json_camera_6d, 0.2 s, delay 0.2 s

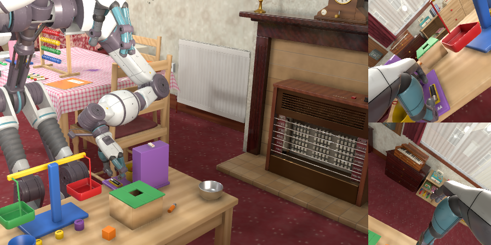R -182 -194 1071, -4 94 33, 71 26 -65, 119, tips 21 -14 152, 30 130 154, 6 130 155. L -254 206 1631, 18 94 30, -66 -12 74, 29, tips 24 -24 133, 24 -92 135, 8 -54 93. Camera 784, 3 -94 -33
{"right": {"position": [-0.182, -0.194, 1.071], "rotation": [0.700, -0.215, 0.681, 0.714, 0.259, -0.651], "gripper": 0.119, "thumb": [0.021, -0.014, 0.152], "index": [0.030, 0.130, 0.154], "middle": [0.006, 0.130, 0.155]}, "left": {"position": [-0.254, 0.206, 1.631], "rotation": [-0.732, 0.331, -0.596, -0.658, -0.118, 0.743], "gripper": 0.029, "thumb": [0.024, -0.024, 0.133], "index": [0.024, -0.092, 0.135], "middle": [0.008, -0.054, 0.093]}}

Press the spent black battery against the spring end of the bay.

{"right": {"position": [-0.182, -0.194, 1.071], "rotation": [0.700, -0.215, 0.681, 0.714, 0.259, -0.651], "gripper": 0.119, "thumb": [0.021, -0.014, 0.152], "index": [0.030, 0.130, 0.154], "middle": [0.006, 0.130, 0.155]}, "left": {"position": [-0.253, 0.213, 1.633], "rotation": [-0.734, 0.329, -0.594, -0.656, -0.117, 0.745], "gripper": 0.029, "thumb": [0.024, -0.024, 0.133], "index": [0.024, -0.092, 0.135], "middle": [0.009, -0.054, 0.093]}}
